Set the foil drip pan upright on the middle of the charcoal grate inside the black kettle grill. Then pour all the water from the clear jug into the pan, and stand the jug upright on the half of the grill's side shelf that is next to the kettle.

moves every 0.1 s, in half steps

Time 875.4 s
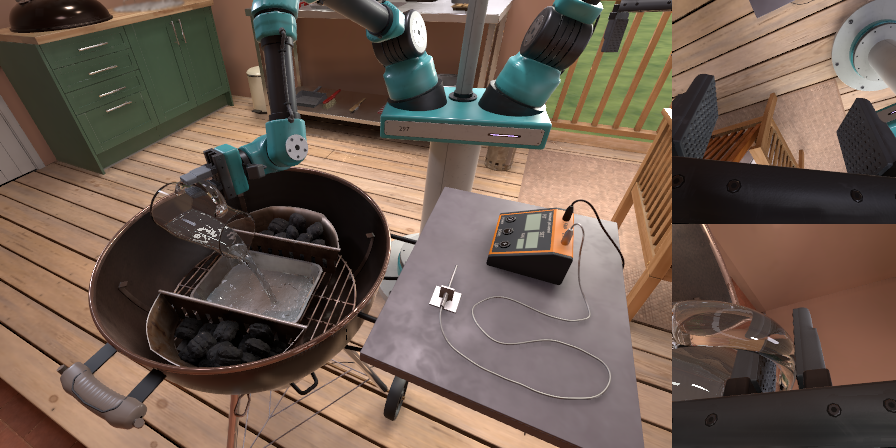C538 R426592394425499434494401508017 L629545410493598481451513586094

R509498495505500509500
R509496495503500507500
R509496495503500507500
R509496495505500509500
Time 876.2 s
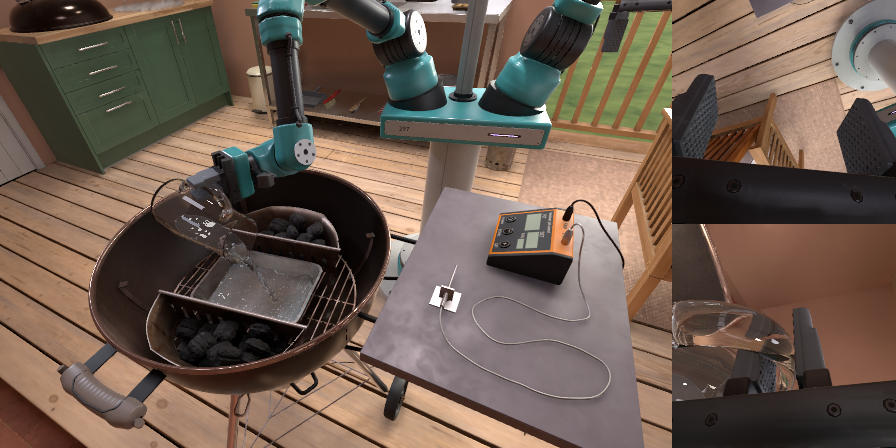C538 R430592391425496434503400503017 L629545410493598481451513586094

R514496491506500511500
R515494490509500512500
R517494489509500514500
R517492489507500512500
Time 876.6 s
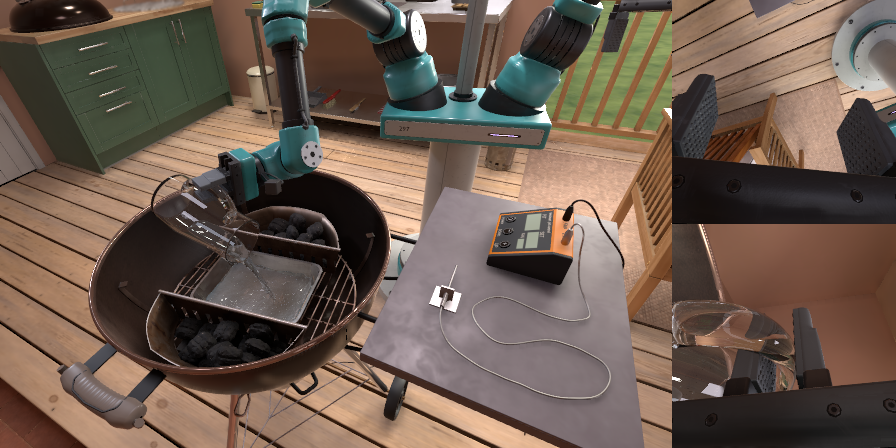C538 R433591389426493434511401498017 L629545410493598481451513586094

R515492490506498511500
R514494491507498512500
R512496491507500512500
R514496491508500510500
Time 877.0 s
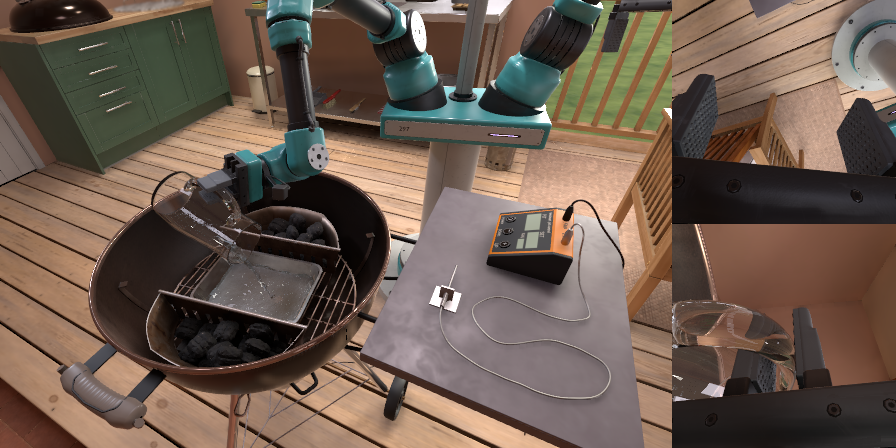C538 R436590387426491433517402494017 L629545410493598481451513586094

R514494491508500510500
R514494491507500512500
R514496491507500512500
R514496492507500512500
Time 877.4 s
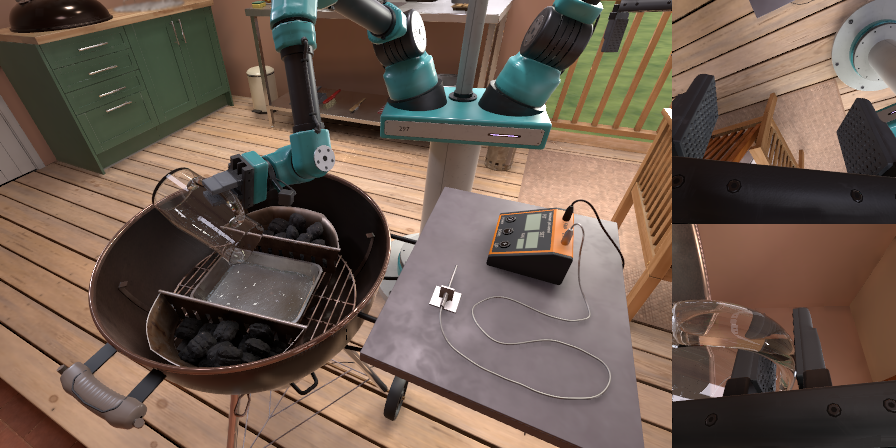C538 R439590385427489432524403490017 L629545410493598481451513586094

R514496492507500512500
R514496491509500512500
R512494491506500511500
R511494494505500509500
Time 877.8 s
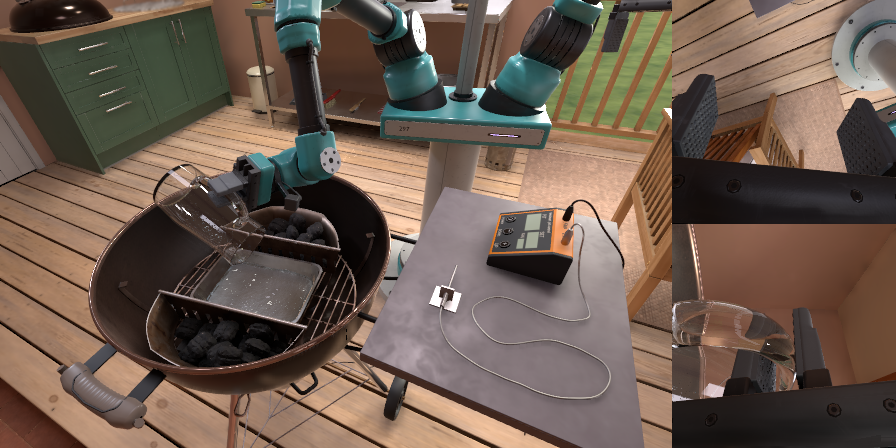C538 R442589383428487432530405486017 L629545410493598481451513586094

hold
hold
hold
R502496499502500506500
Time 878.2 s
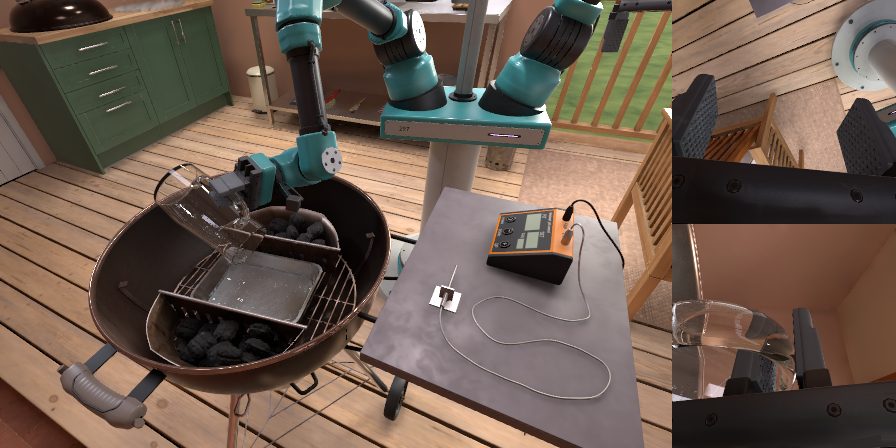C538 R443589383428487432530406486017 L629545410493598481451513586094

hold
hold
hold
hold
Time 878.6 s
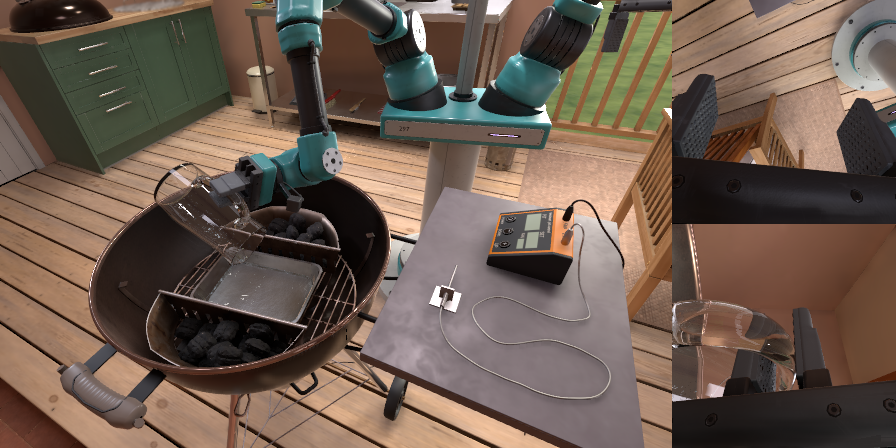C538 R443589383428487432531406486017 L629545410493598481451513586094

hold
hold
hold
hold
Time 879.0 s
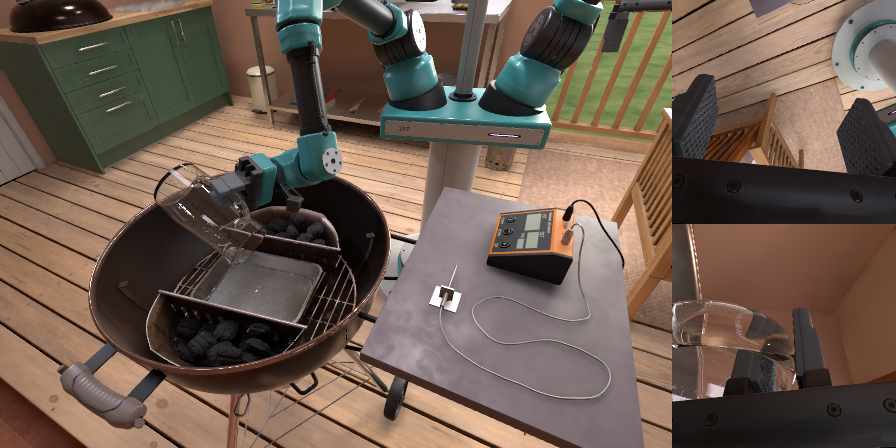C538 R443589383428487432531406486017 L629545410493598481451513586094

hold
hold
hold
hold
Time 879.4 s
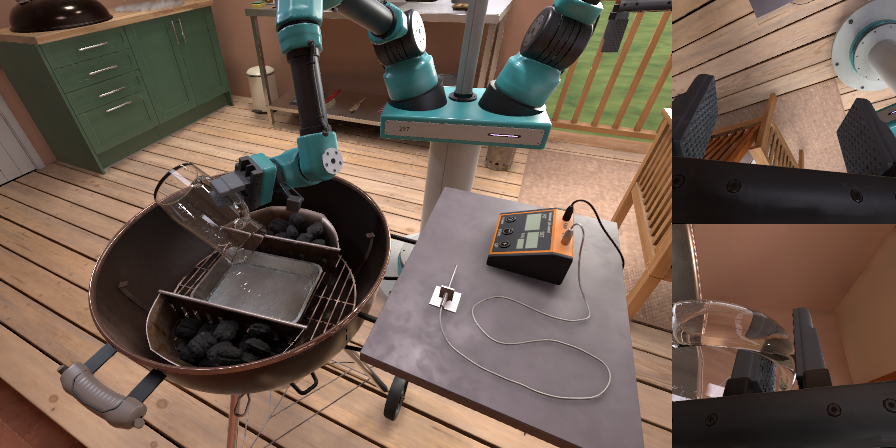C538 R443589383428487432531406486017 L629545410493598481451513586094

hold
hold
R491498504501500497500
R479496508498500490500
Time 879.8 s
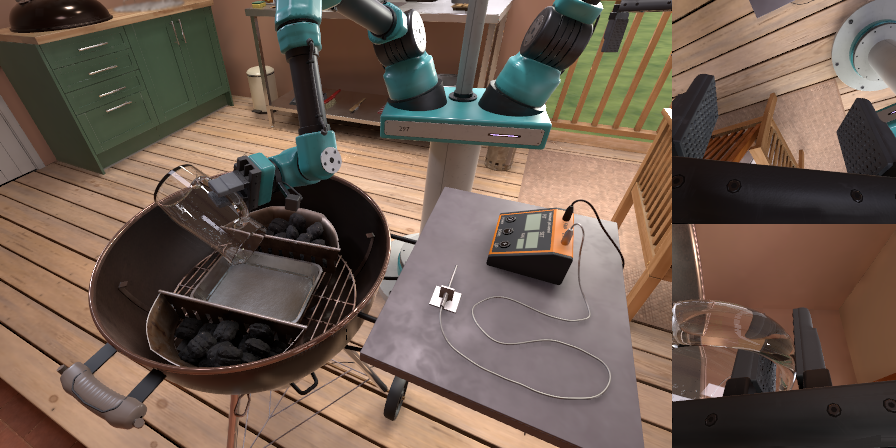C538 R441589384427489432527405487017 L629545410493598481451513586094

R465496515494500483500
R457496523490500478500
R452496527488500475500
R454492526489500470500
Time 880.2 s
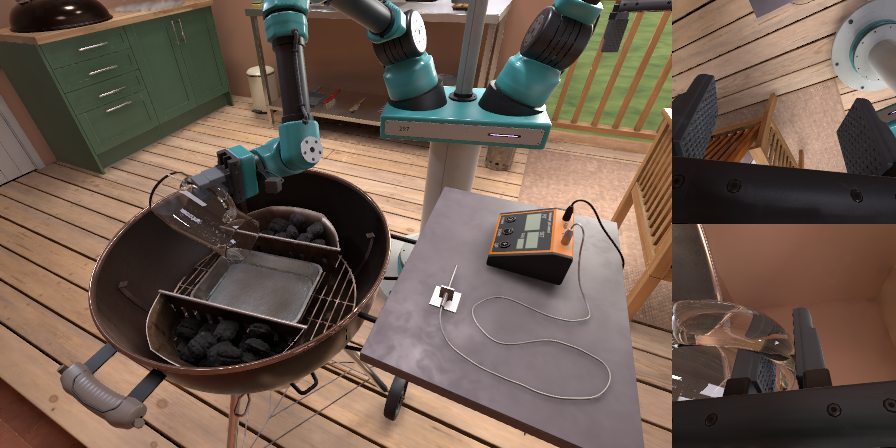C538 R432589388426497433507400497017 L629545410493598481451513586094

R458486525487502471500
R464478522485502472500
R472468515487502473500
R476458511486502473500
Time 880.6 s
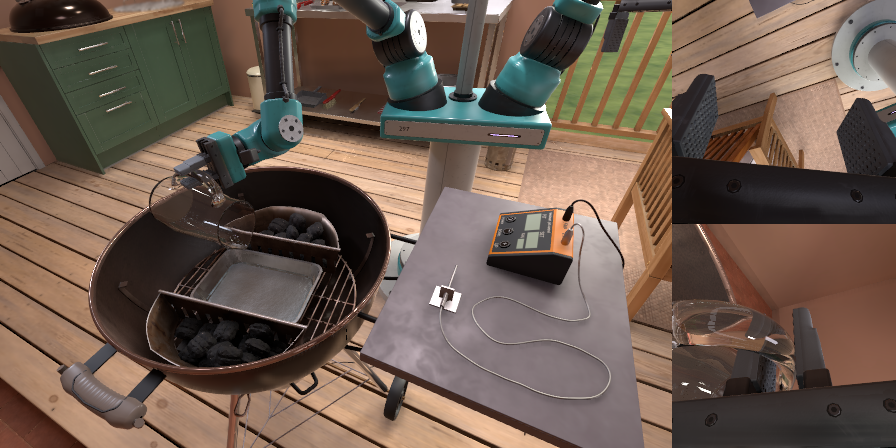C538 R425584392426508434482402509017 L629545410493598481451513586094

R482448505483500472500
R490444502483500472500
R494440502483500472500
R497440503483500472500
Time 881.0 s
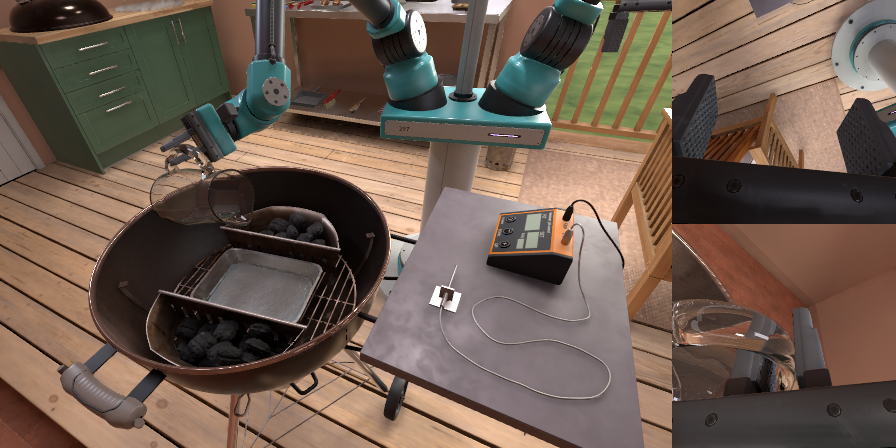C538 R423572393428515432460412523017 L629545410493598481451513586094

R501442504481500473500
R508444499479502474500
R519452493479504474500
R531460486477506474500
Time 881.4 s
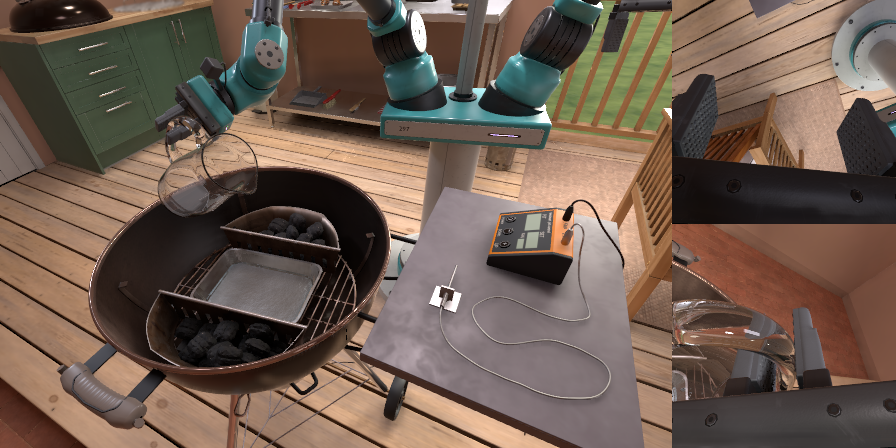C538 R426562392430519431443427537017 L629545410493598481451513586094

R544468481476508475500
R557476474474510478500
R566484471475514480500
R576490469475516480500
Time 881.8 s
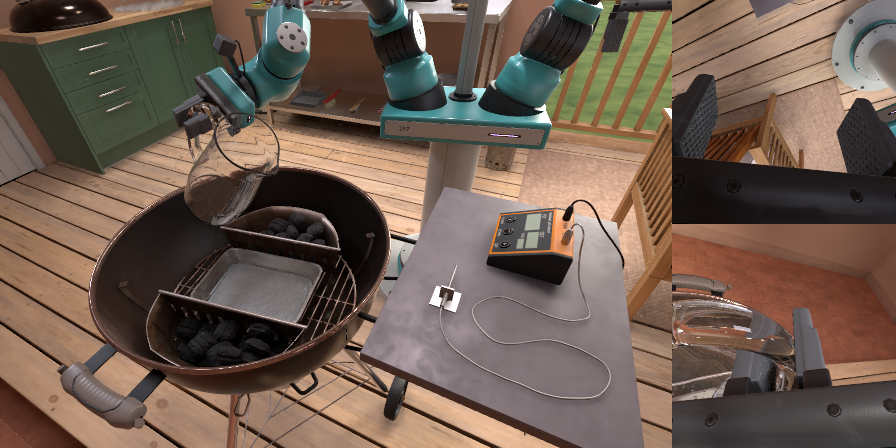C538 R439558386427518434436446555017 L629545410493598481451513586094

R587494471474518478500
R593498475474518478500
R597500480475520480500
R601502485476520481500
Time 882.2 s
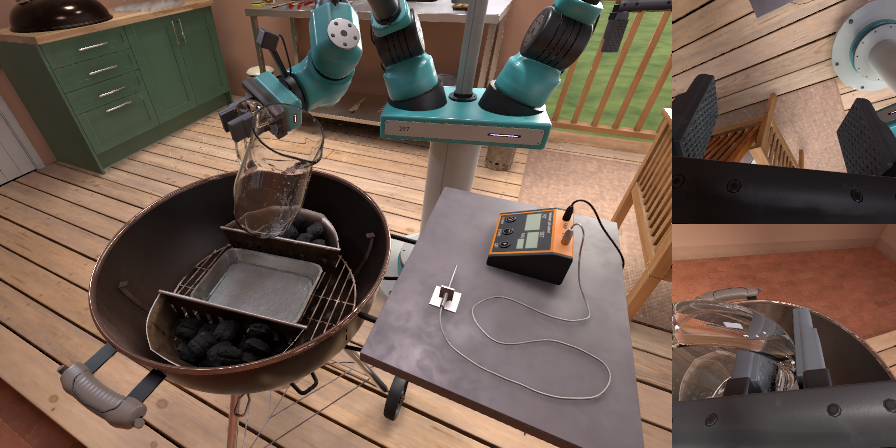C538 R460558382421518442439467573017 L629545410493598481451513586094

R605504490478520481500
R604504497478522481500
R604506503480522482500
R605506507481520484500
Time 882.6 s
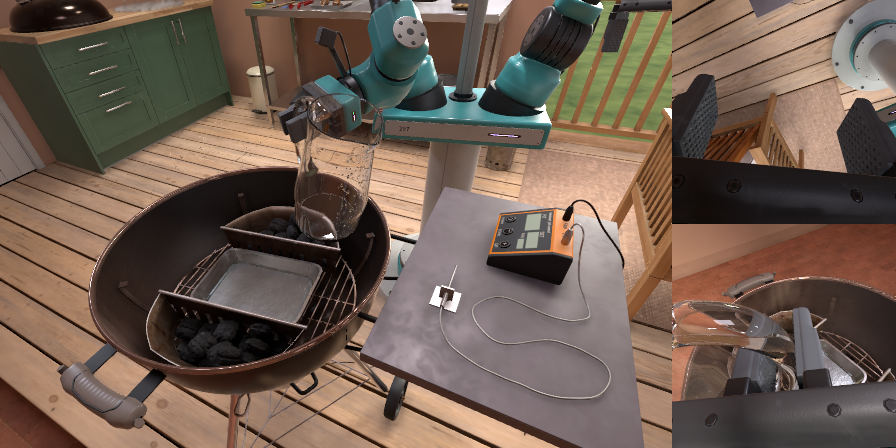C538 R483559382415521452449486585017 L629545410493598481451513586094

R603506512482520486500
R603506518484522485500
R604508525486522486500
R602508527487520488500
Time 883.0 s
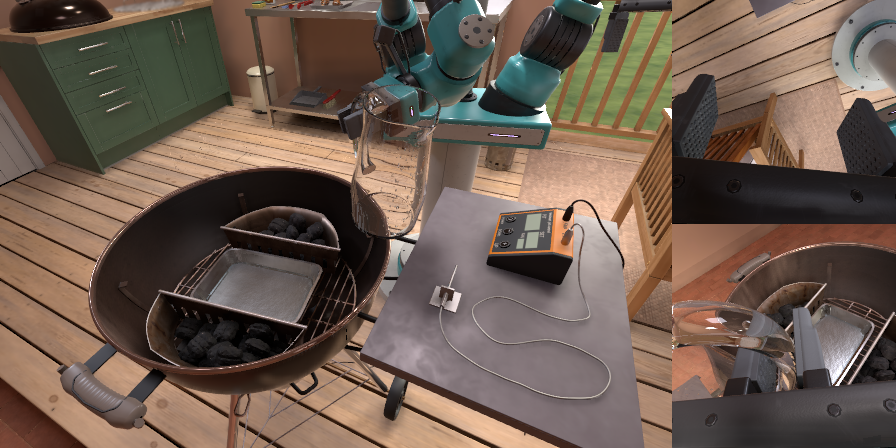C538 R505561386410525464463498593017 L629545410493598481451513586094

R602508532486520490500
R601506534486520492500
R598506538489520494500
R597506542492520495500
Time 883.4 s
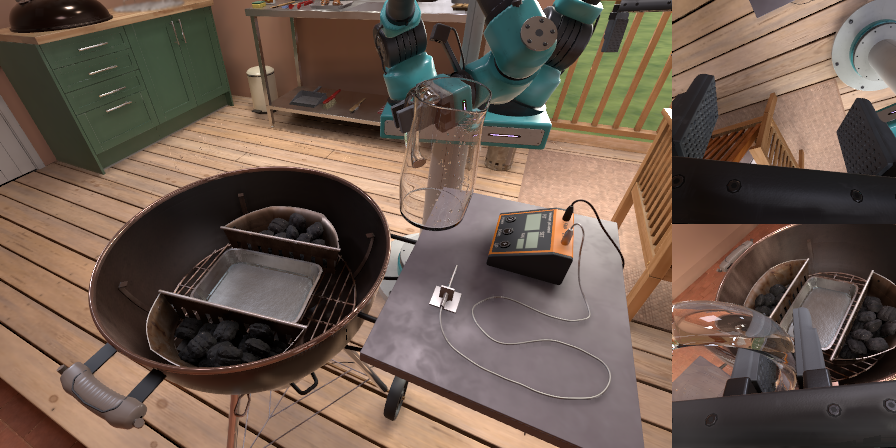C538 R528563395406527477477505597017 L629545410493598481451513586094

R592512546492518497500
R584522545493516498500
R561542537493514498500
R538560526493510498500
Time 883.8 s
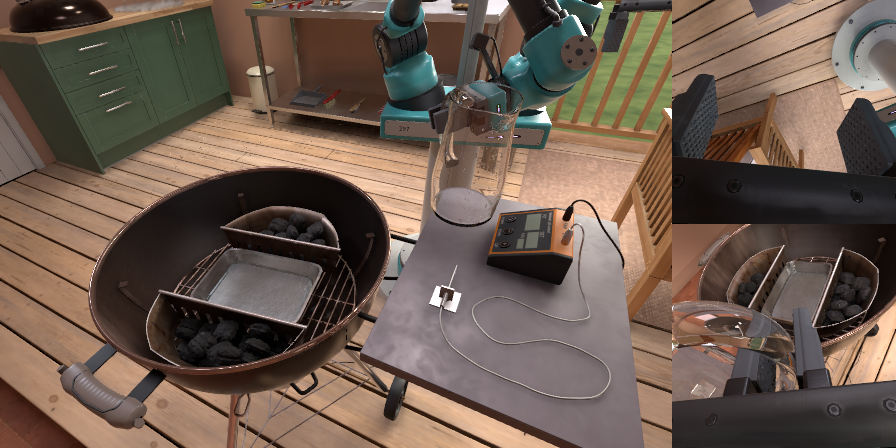C538 R544570404405527487489508599017 L629545410493598481451513586094

R515562516
R501550508496502500500
R498528505
hold
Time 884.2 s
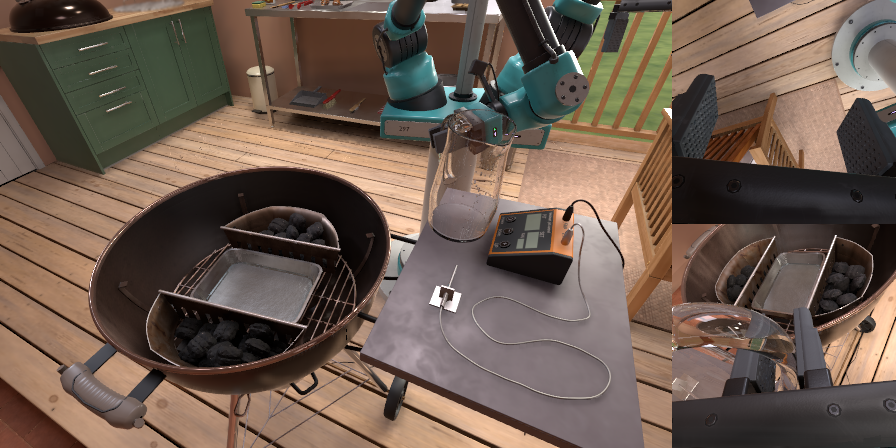C538 R545579406404526488490508599018 L629545410493598481451513586094

hold
R501498497492500497500
hold
R500496500492500497500
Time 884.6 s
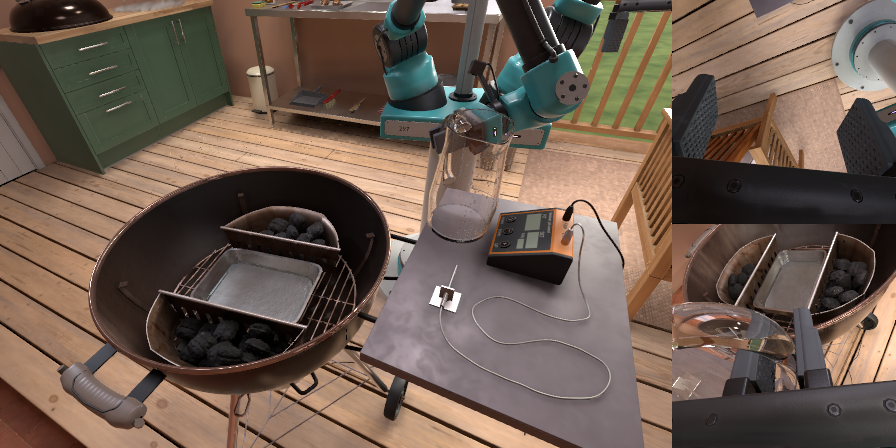C538 R545579405405527488490510599018 L629545410493598481451513586094

hold
hold
hold
R502498499493500498500
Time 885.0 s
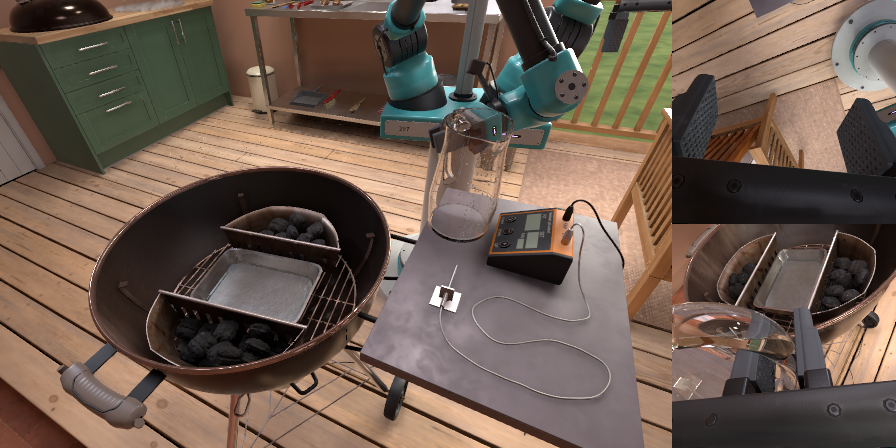C538 R545579406405528488490511599018 L629545410493598481451513586094

hold
hold
hold
hold
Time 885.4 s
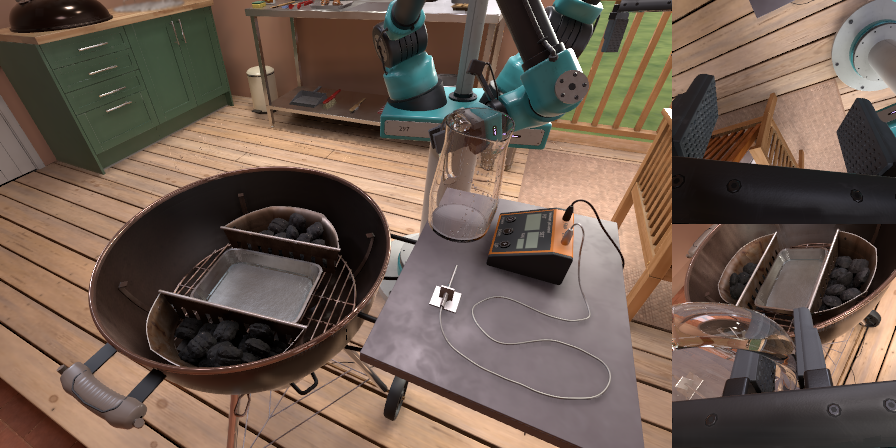C538 R545579405405528487490511599018 L629545410493598481451513586094

hold
hold
hold
hold
